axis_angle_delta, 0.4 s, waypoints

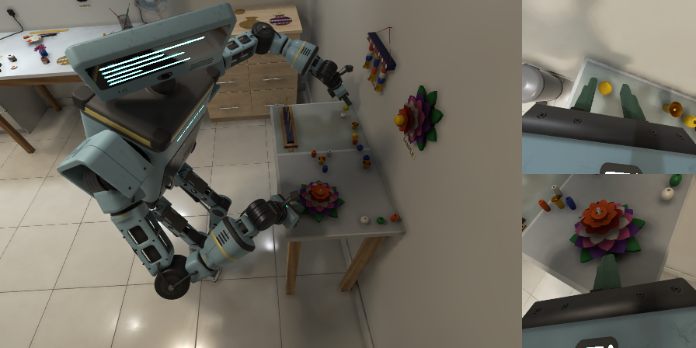R 527 -27 54, 42 65 -63, 84 -55 0, 0. L 591 619 54, 51 29 -81, 50 -87 0, 40. Base. Camera 606 -534 881, -24 58 -78, 94 33 -5

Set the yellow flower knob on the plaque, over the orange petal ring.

right position: 0.0 0.0 0.0
left position: 0.4 0.6 -3.5; rotation: 0.01 1.00 0.06 0.1
base: 0.0 0.0 0.0
